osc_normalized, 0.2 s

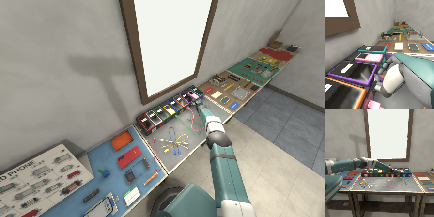R 652 615 61, 0 73 -68, 100 -2 -3, 2, tips 21 34 107, 19 55 109, 7 45 62. Base. Head 52 50. Camera -13 234 825, 40 51 -77, 79 -62 0

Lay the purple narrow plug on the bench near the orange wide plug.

[-0.002, -0.013, -0.003, 0.001, -0.010, 0.001, 0.99, 0.000, 0.000, 0.000, 0.000, 0.000, 0.000, 0.000, 0.000, 0.000, 0.000, 0.000, 0.000, 0.000, 0.000]
